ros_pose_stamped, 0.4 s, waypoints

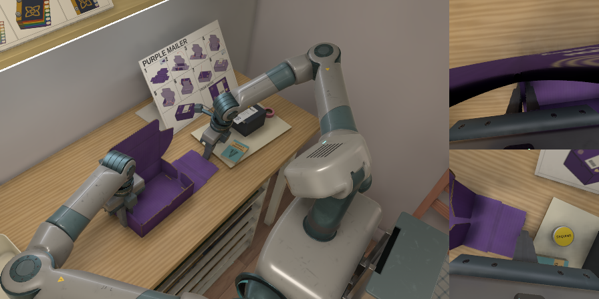R 538 -316 15, 19 4 -98, 7 -100 -2, 0. L 566 59 15, 1 0 -100, -8 -100 0, 9. Base. Camera 10 509 1097, 33 -60 -73, -81 -57 10
right_pose: {position: {x: 0.5384, y: -0.3163, z: 0.0148}, orientation: {x: -0.995, y: -0.035, z: -0.097, w: 0.016}}
right_gripper: {position: 0.0000}
left_pose: {position: {x: 0.5659, y: 0.0590, z: 0.0149}, orientation: {x: 0.999, y: -0.040, z: 0.004, w: 0.002}}
left_gripper: {position: 0.0090}
base: {forward: 0.0000, left: 0.0000, turn_left: 0.000}

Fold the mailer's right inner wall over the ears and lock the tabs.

right_pose: {position: {x: 0.5351, y: -0.3097, z: 0.0311}, orientation: {x: -0.977, y: 0.086, z: -0.167, w: 0.106}}
left_pose: {position: {x: 0.5659, y: 0.0600, z: 0.0061}, orientation: {x: 0.999, y: -0.038, z: -0.001, w: 0.001}}
left_gripper: {position: 0.0042}
base: {forward: 0.0000, left: 0.0001, turn_left: 0.000}
